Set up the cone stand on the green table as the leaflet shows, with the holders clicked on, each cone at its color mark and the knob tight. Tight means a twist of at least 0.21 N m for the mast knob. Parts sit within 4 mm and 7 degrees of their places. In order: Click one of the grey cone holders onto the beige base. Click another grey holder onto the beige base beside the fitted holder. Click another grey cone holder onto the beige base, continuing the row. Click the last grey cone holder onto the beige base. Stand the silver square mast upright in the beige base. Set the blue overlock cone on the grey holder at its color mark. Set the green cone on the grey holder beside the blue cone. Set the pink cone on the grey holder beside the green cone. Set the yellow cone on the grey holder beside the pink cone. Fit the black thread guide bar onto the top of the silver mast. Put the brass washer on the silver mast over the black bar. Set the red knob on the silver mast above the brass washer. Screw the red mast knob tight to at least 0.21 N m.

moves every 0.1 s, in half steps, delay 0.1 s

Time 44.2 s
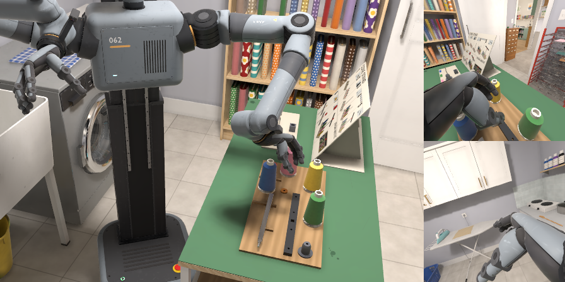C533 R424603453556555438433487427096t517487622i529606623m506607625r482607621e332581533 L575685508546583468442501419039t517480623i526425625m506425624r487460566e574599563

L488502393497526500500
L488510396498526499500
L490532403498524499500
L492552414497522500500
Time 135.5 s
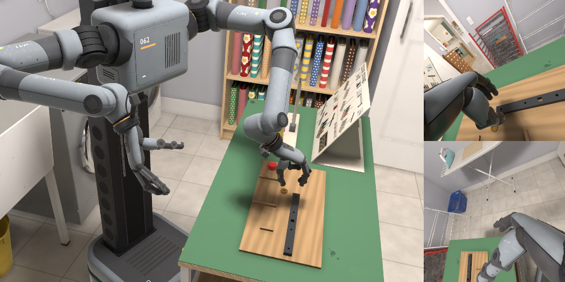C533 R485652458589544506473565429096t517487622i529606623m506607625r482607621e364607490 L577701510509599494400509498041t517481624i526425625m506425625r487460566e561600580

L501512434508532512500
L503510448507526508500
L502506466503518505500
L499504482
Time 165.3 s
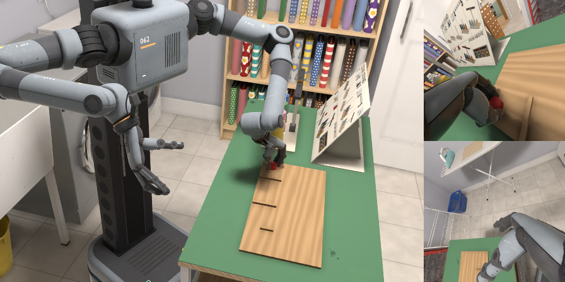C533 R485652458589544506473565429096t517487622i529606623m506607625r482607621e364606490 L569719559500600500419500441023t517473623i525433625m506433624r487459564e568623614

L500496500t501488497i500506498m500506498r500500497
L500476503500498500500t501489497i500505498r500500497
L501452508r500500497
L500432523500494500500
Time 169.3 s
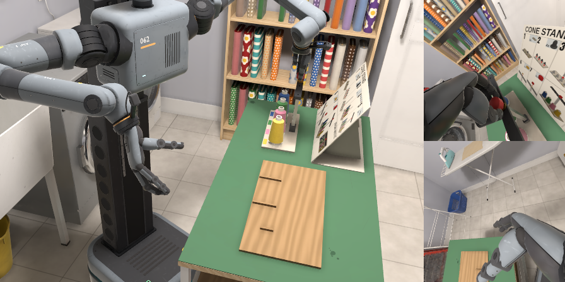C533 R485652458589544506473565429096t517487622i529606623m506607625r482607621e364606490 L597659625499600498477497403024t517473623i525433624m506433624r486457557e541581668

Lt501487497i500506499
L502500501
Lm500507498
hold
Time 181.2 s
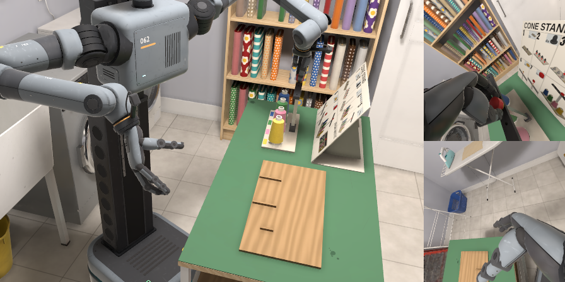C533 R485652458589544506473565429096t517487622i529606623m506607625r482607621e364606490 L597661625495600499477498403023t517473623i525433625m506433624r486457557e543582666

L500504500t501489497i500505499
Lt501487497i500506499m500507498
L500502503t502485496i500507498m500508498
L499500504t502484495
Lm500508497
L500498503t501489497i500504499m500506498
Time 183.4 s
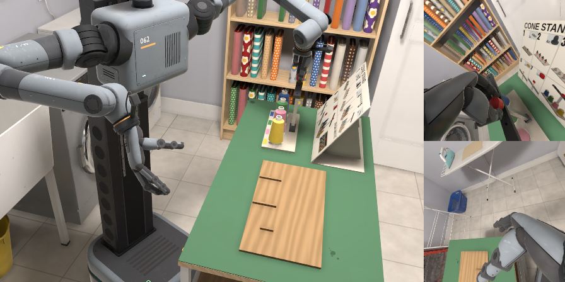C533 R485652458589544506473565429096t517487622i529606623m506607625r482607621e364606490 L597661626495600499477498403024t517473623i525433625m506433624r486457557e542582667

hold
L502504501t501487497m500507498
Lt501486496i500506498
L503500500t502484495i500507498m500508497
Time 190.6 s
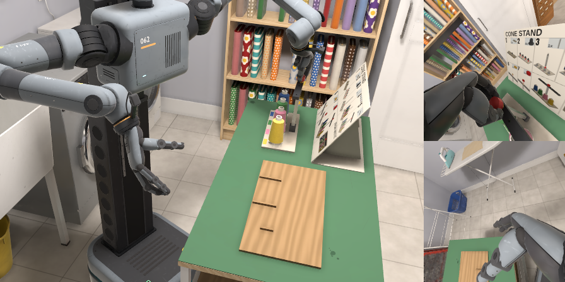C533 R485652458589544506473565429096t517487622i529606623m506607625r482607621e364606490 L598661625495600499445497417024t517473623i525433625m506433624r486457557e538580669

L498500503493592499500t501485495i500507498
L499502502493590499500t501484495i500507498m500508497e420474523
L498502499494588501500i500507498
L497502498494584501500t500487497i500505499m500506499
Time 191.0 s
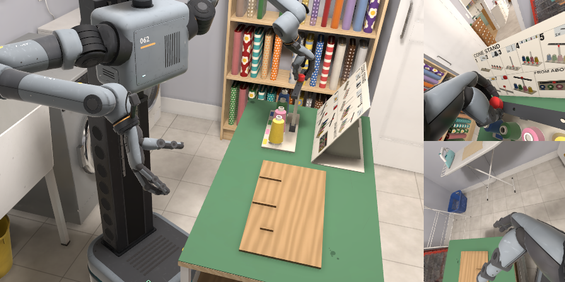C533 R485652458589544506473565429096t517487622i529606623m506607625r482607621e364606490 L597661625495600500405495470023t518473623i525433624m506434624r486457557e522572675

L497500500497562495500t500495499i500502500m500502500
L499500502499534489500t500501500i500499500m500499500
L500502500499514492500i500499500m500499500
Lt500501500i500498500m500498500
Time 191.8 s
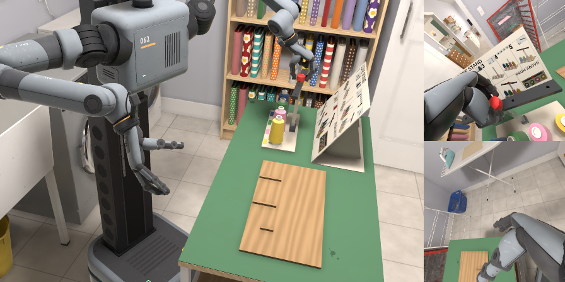C533 R485652458589544506473565429096t517487622i529606623m506607625r482607621e364606490 L597661625501600501400501509033t518478623i526428624m506428624r486457557e512570676

L502498501500450500500i500497500r500502507
L503496502501422498500r500501505
L506498502501406498500
L506498499503400500500
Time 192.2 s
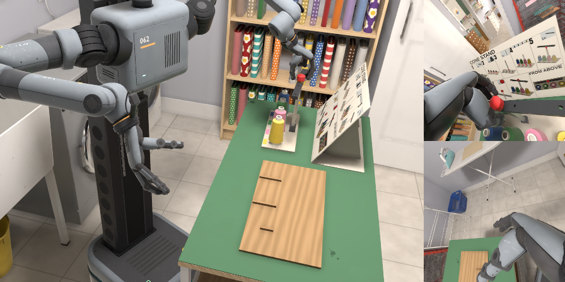C533 R484652458589544506473565429096t517487622i529606623m506607625r482607621e364606490 L597661626500600499405500468042t517482623i526424624m506424624r487460565e517572676

L503498500503398500500r500500501
L500500500503396500500
L499500502503396500500
L500500500503396500500
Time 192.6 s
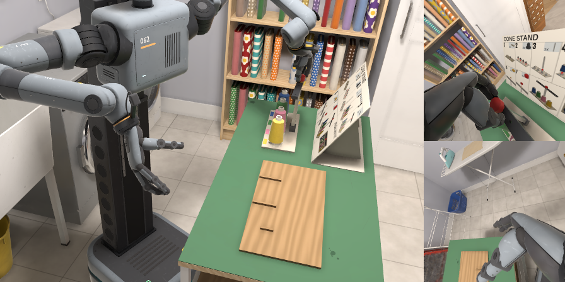C533 R485652458589544506473565429096t517487622i529606623m506607625r482607621e364606490 L598661625501600499454500411042t517483623i526424624m506424624r487460567e535578671

L498500499502396501500
L500502500502396501500
L500502500502396501500e538520469
L499500502500398500500
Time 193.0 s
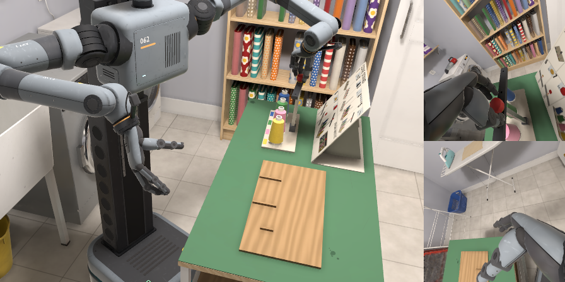C533 R485652458589544506473565429096t517487622i529606623m506607625r482607621e364606490 L597661625500600500531500405042t517483623i526424624m506424624r487460567e548586663

L500496500501398498500
L498502503500398500500
L499500502500398500500
L499500502500398500500
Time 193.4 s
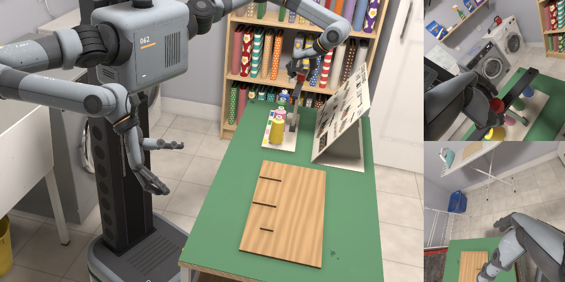C533 R485652458589544506473565429096t517487622i529606623m506607625r482607621e364606490 L597661625501600500588500453042t517483623i526424624m506424624r487460567e553589659

L499502502500398500500
L499500502498398499500
L497500500498396499500
L497500500498396499500
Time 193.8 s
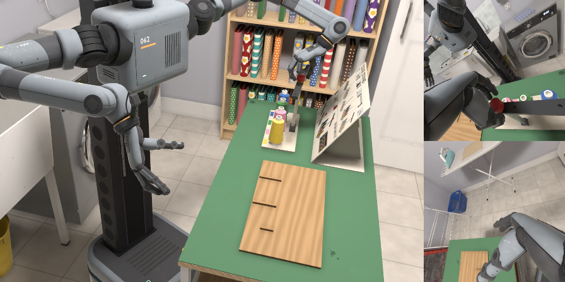C533 R485652458589544506473565429096t517487622i529606623m506607625r482607621e364606490 L597661625500600501596499529042t517483623i526424624m506424624r487460567e550589662

L497500500498398499500
L497500500498398499500
L497500500500396500500
L498500499501402498500t500498500i500502500m500502500
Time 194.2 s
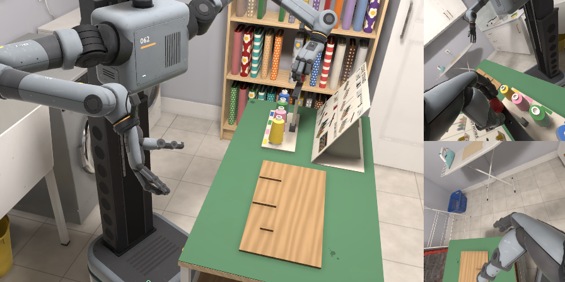C533 R485652458589544506473565429096t517487622i529606623m506607625r482607621e364606490 L597661626500600501548499588042t517483623i526424624m506424624r487460567e539582669

L498500499500432497500t500492500i499508500m500508500
L498500499498466499500t500488500i499511500m500511500
L498500499498488499500t500498500i500501500m500500501
Lt501493498i500503499m500502499r500500498
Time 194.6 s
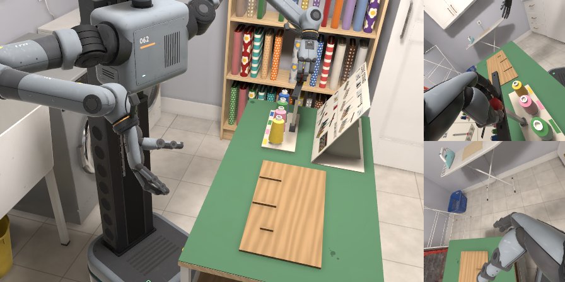C533 R484652458589544506473565429096t517487622i529606623m506607625r482607621e364606490 L597661626500600500507500600026t517475623i525433625m506432624r487460567e529575673

Lt501487497i500505499m500505498r500500497
L500500500500500500500t501482495i499509498m500509497r500500497
Lt501485496m500509497r500500497
L500498500500508500500t501490498i500505499m500507498r500500497
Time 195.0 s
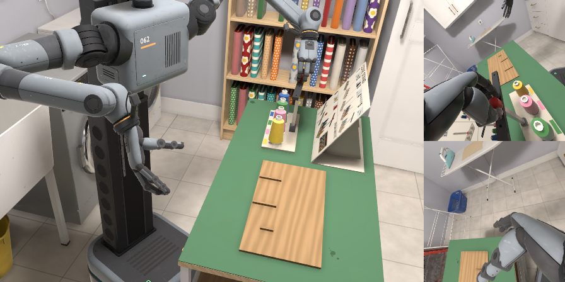C533 R485652458589544506473565429096t517487622i529606623m506607625r482607621e364606490 L597661626500600500506500600022t517471622i525434624m506431624r487460564e528575673

L502498501500544500500t501491498r500500497
L503498502498582499500r500500497
L506500502498600499500t500489497r500500497
L506498502500604500500t500487497i500506499m500507498
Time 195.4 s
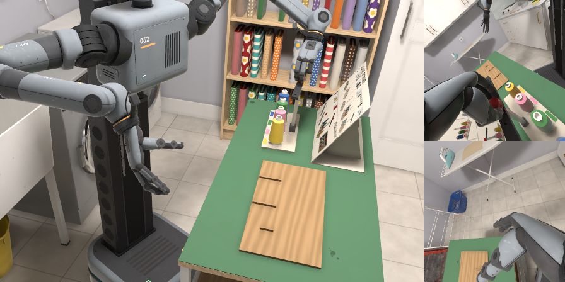C533 R485652458589544506473565429096t517487622i529606623m506607625r482607621e364606490 L597661626501600500546500589023t518472623i525434624m506432624r487460560e535579671

L503498502500604500500t500486496i500506498m500508497r500499498
L502498501500604500500t500485496i500507498
L503498500501604498500t500484496i499508498m500510497r500499499
L501498498503604500500r500499499
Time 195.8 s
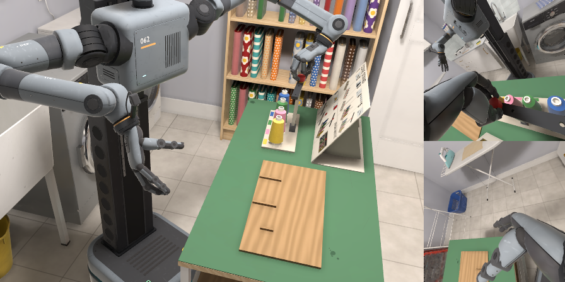C533 R485652458589544506473565429096t517487622i529606623m506607625r482607621e364606490 L598661626500600499595500532022t517471623i525434624m506432624r487459557e547588665

L501498498503604500500e527508473
L498498499500604500500
L498498499500606500500
L498498499501606498500
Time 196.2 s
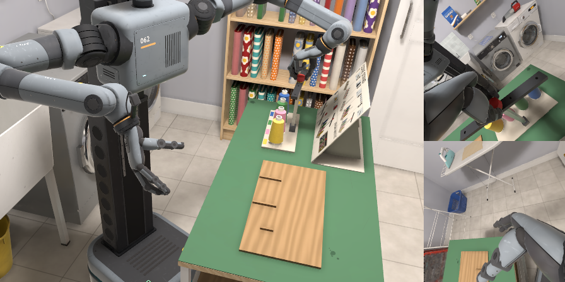C533 R485652458589544506473565429096t517487622i529606623m506607625r482607621e364606490 L598661626500600499590500456022t517472623i525435624m506432625r487458557e552590659

L498498499501604498500
L498498499500604500500
L498498499500604500500
L498498499500604500500
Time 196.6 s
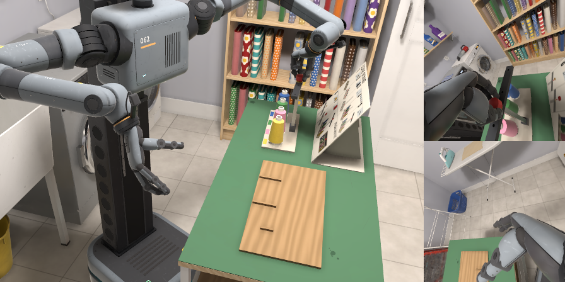C533 R485652458589544506473565429096t517487622i529606623m506607625r482607621e364606490 L598661625500600499533499406022t517472623i525435624m506432625r487458557e550587661

L497498500500604500500
L497500500500602500500
L497500500500602500500e429468541
L500500500500604500500
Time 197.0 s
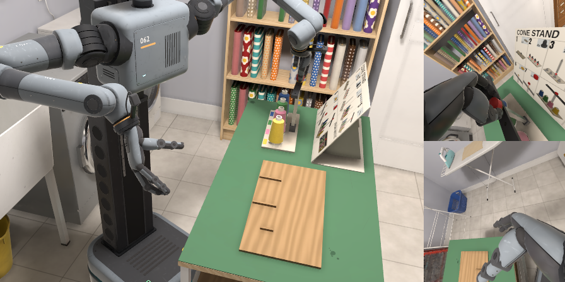C533 R485652458589544506473565429096t517487622i529606623m506607625r482607621e364606490 L598661625500600500457500410022t517472623i525435624m506432625r487458557e540581668

L500500500497604500500
L499500502497602500500
L499500502497598500500
L499500502497594500500t501486496i500506499m500508498r500499500
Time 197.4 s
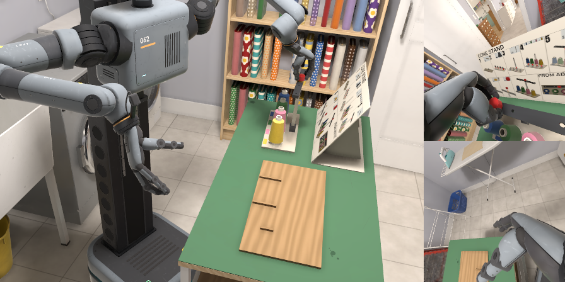C533 R485652458589544506473565429096t517487622i529606623m506607625r482607621e364606490 L598661625500600501406500465022t517472623i525435624m506432625r487458557e523574675

L502500501498568499500t500494498i500503499m500503499
L505498504498538496500t500501500i500499500m500499500r500501500
L504498501498516499500t500501500i500499500r500501500
L502500501t500501500i500498500m500498500
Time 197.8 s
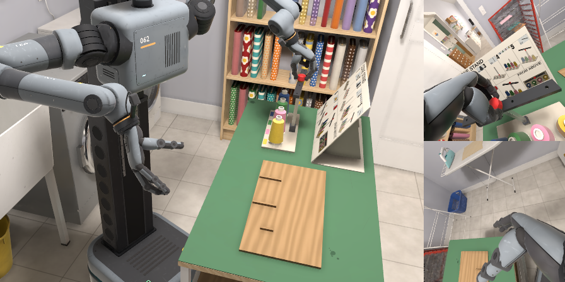C533 R485652458589544506473565429096t517487622i529606623m506607625r482607621e364606490 L598661626502600501400502508025t517473623i525433624m506431625r487458557e513570677

Lt500502500i500498500m500498500
Lt500505500i500496500m500496500
Lt500506500i500495500m500495500r500501505
L498500499500490500500i500495500m500497500r500502506e500508503
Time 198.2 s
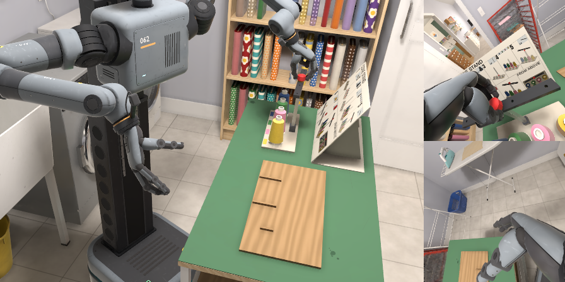C533 R485652458589544506473565429096t517487622i529606623m506607625r482607621e364606490 L598661626501600501400501509032t517477623i526430624m506428625r487458557e513570677

L497500500500458500500r500502506e516514502
L498500499500428497500r500500505
L501498498500408497500r500500504
L501500498501400498500
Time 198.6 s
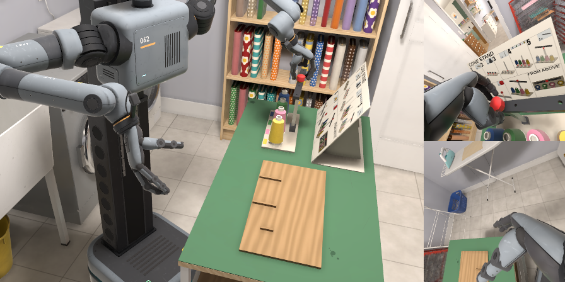C533 R484652458589544506473565429096t517487622i529606623m506607625r482607621e364606490 L597661626502600500404501472038t517480623i526426624m506425625r487460565e516572677

L501500498501396498500
L501500498501396498500
L500500500500396500500
L500500500500396500500
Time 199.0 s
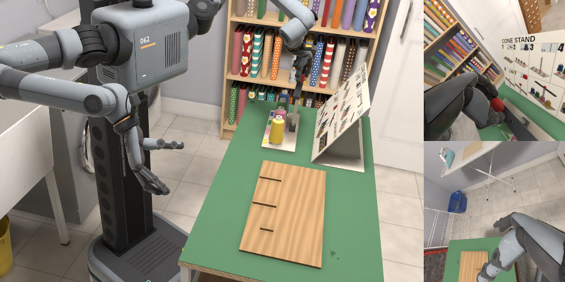C533 R485652458589544506473565429096t517487622i529606623m506607625r482607621e364606490 L598661625502600500451501413038t517480623i526426624m506425625r487460566e534578671

L500502500500396500500
L500502500500396500500
L500500500499396502500
L502500501499398502500e531520474
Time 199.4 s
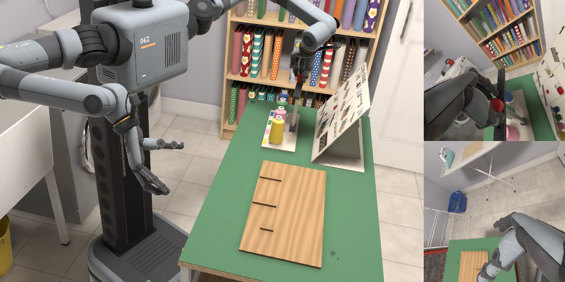C533 R485652458589544506473565429096t517487622i529606623m506607625r482607621e364606490 L598661625503600500527499404038t517480623i526426624m506425625r487460566e548585663

L500500503500398500500
L500500503500398500500
L500502503499398502500
L500500503498398499500
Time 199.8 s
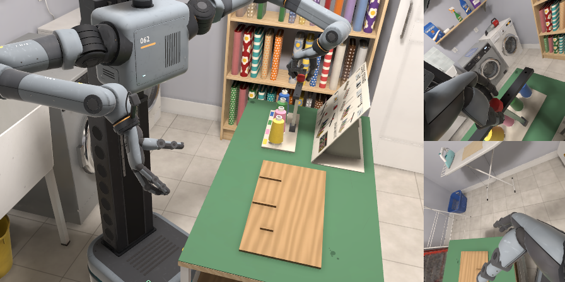C533 R485652458589544506473565429096t517487622i529606623m506607625r482607621e364606490 L598661626502600501587499450038t517480623i526426624m506425625r487460566e553589659

L499500502498398499500
L499500502498398499500
L499500502498398499500
L499500502498396499500
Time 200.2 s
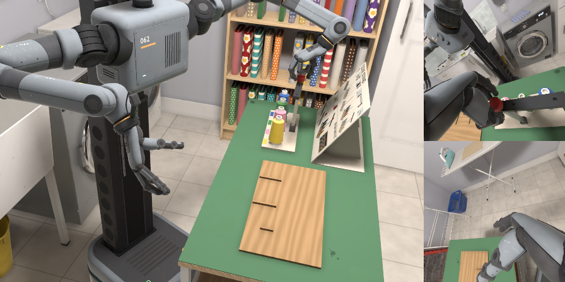C533 R485652458589544506473565429096t517487622i529606623m506607625r482607621e364606490 L598661626502600501597498524038t517480623i526426624m506425625r487460566e550589662

L499500502497396498500
L499500502497398498500
L500500500498398499500e434458532
L498500499498398499500t500499500i500501500m500502499
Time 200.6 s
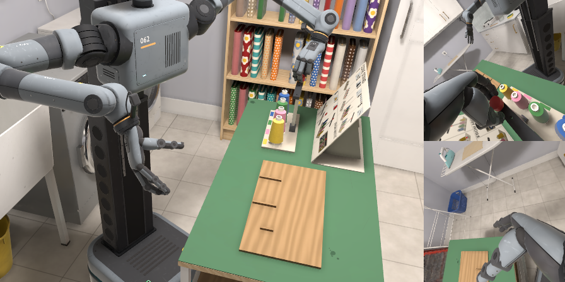C533 R485652458589544506473565429096t517487622i529606623m506607625r482607621e364606490 L599661626501600501552498585038t517480623i526426624m506425625r487460566e540582669

L498500499497424498500t500495500i499506500m500506499
L496502502497460495500i499510500m500505500
L498500499497484495500t500496500i500504500m500504500
Lt499500500i500505500m500504500
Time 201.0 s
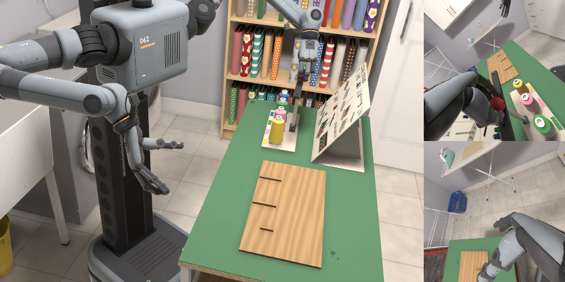C533 R484652458589544506473565429096t517487622i529606623m506607625r482607621e364606490 L598661626503600500508500600029t517476623i525433625m506430624r487460566e529576673

Lt500501500i500499500m500505500
Lt500498500i500501500m500501500
Lt501491498i500503499m500501499r500500498
L500500500500516500500t501489498i500505499m500502499r500500497
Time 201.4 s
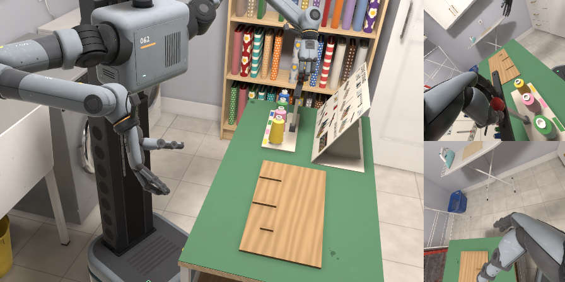C533 R485652458589544506473565429096t517487622i529606623m506607625r482607621e364606490 L598661626503600500507500600027t517477624i525433625m506434624r487460566e528575673

L500502500503556500500t501489498i499507499m500504499
L502502501503590500500t501489498i499508498m500505498r500500497
L502502501503602500500t501488497i499509498m500506498r500500497
L502500501503604500500t501486497m500506498
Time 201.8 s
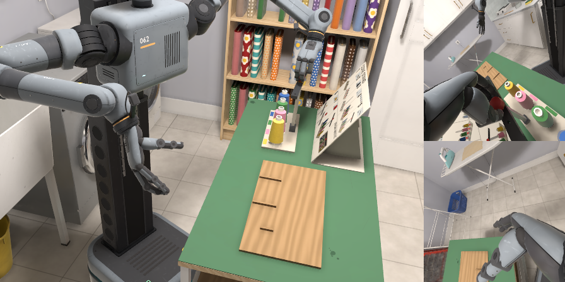C533 R484652458589544506473565429096t517487622i529606623m506607625r482607621e364606490 L598661626504600499551499586024t517474623i525433625m506434624r487460562e535579671

L500500503503604500500t501484496i499510497m500506498r500500497
L499500502504604501500t501483496m500507498
L500500500506604499500r500499497
L500500500504604498500t502483495
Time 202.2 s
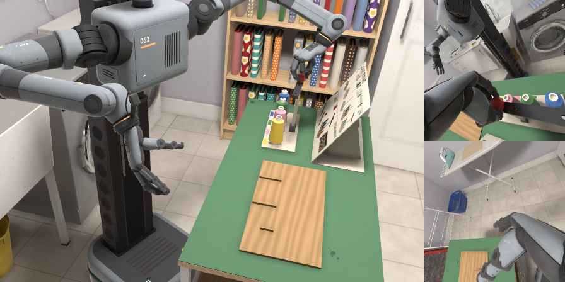C533 R485652458589544506473565429096t517487622i529606623m506607625r482607621e364606490 L598661626503600499597497526023t517474623i525434625m506435624r487460559e547588665

L500500500503604500500
L500500500506604499500m500506498r500499499
L500500500506604499500e506490489
L498500499504604498500
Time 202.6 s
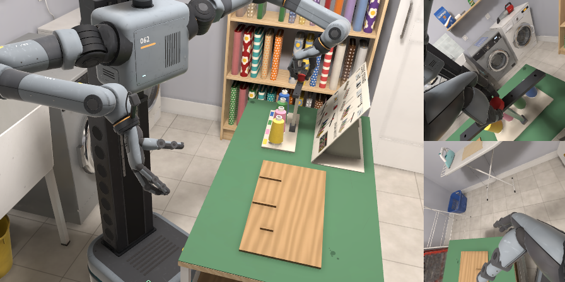C533 R485652458589544506473565429096t517487622i529606623m506607625r482607621e364606490 L598661626503600499587497451023t517474623i525434625m506435624r487458557e552590661

L500500497504604498500
L498500499503604500500
L498500499503604500500
L497500500504602498500
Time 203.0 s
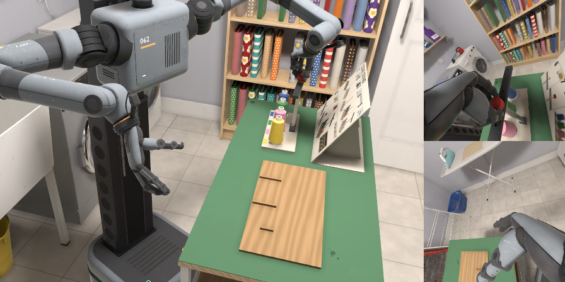C533 R485652458589544506473565429096t517487622i529606623m506607625r482607621e364606490 L598661625503600499527498404023t517474623i525434625m506435624r487458557e549586662

L497500500504602498500
L499500502503602500500
L500500500503602500500
L500500500503602500500e417468537
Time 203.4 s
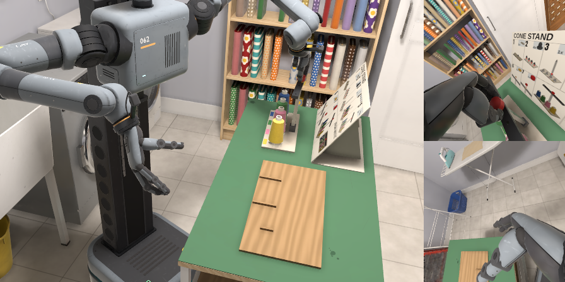C533 R485652458589544506473565429096t517487622i529606623m506607625r482607621e364606490 L598661625503600499452501412023t517474623i525433625m506435624r487458557e538580669

L500500500502604501500
L502500501502602501500
L500502503500600500500
L500502503500588500500t500489497i499507498m500504498r500499500
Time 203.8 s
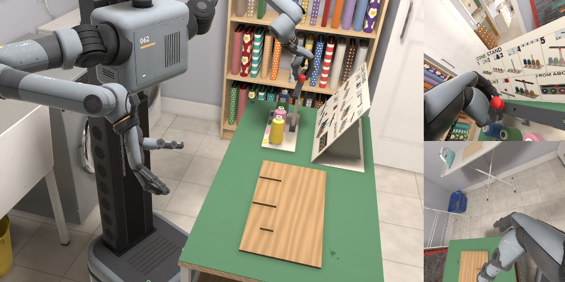C533 R484652458589544506473565429096t517487622i529606623m506607625r482607621e364606490 L598661626502600500404502472023t517474623i525433625m506435624r487458557e521573676

L503500502500558500500t500498500i500502500m500501500r500499500
L506500502499528502500t500501500i500499500m500499500r500501500
L504500501499510502500t500501500i500499500m500499500r500501500
Lt500501500i500498500m500498500
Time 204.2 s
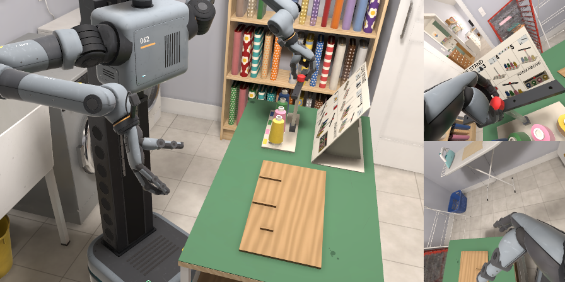C533 R485652458589544506473565429096t517487622i529606623m506607625r482607621e364606490 L598661626502600501400502509026t517476623i525432625m506434624r487458557e512570676

Lt500502500i500497500m500497500
Lt500505500i501494500m500493500r500500502
L500500503500498500500i500496500r500501505
L500502500500476500500t500503500r500502506e508510503
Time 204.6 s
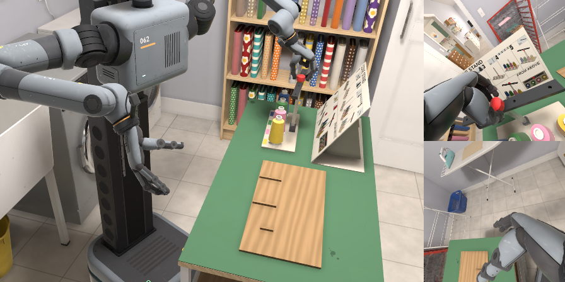C533 R484652458589544506473565429096t517487622i529606623m506607625r482607621e364606490 L598661626502600501400502509034t517479623i526427625m506429624r487459558e512570676

L498502499500444500500r500501506
L501498498500420500500r500500505
L501498498501404498500
L501498498501398498500
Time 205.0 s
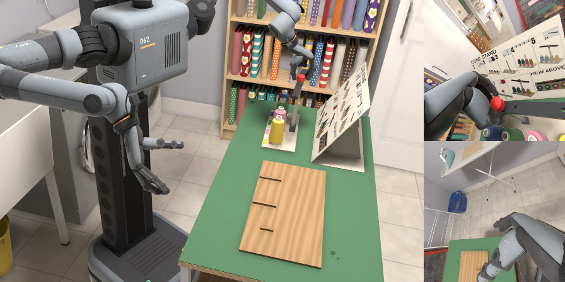C533 R484652458589544506473565429096t517487622i529606623m506607625r482607621e364606490 L598661626501600500406501465038t517481623i526426625m506427624r487460565e518572676

L503500500501396498500r500500501
L500500500501396498500
L498500499501396498500
L500500500500396500500
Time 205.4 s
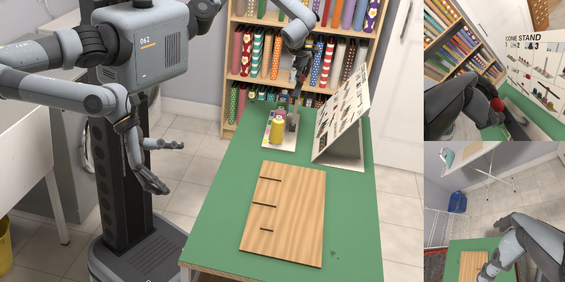C533 R485652458589544506473565429096t517487622i529606623m506607625r482607621e364606490 L598661626502600500457501410038t517481623i526426625m506426624r487460567e536578670

L500500500500396500500
L502500501500396500500
L502502501500396500500e538520469
L502502501500396500500
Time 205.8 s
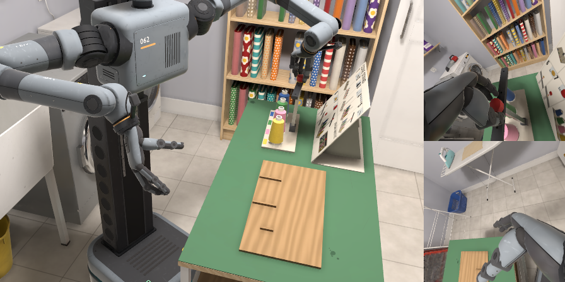C533 R485652458589544506473565429096t517487622i529606623m506607625r482607621e364606490 L598661626502600500533499406038t517481623i526426625m506426624r487460567e548586663

L503498500500398500500
L499500504499398502500
L500500503498398499500
L500500503498398499500
